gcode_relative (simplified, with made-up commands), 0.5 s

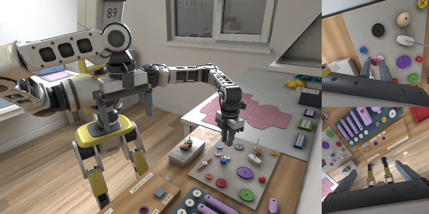R 402 -36 1106, 0 0 -100, 0 -100 0, 110. L 407 366 858, 1 1 -100, 99 -14 1, 24. Base. Camera 847 -198 1369, -77 45 -45, 53 85 -6

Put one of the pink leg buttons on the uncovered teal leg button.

T2 G91 G1 X-72.6 Y-70.2 Z24.7 A0.0 B0.1 C18.9 S0.3
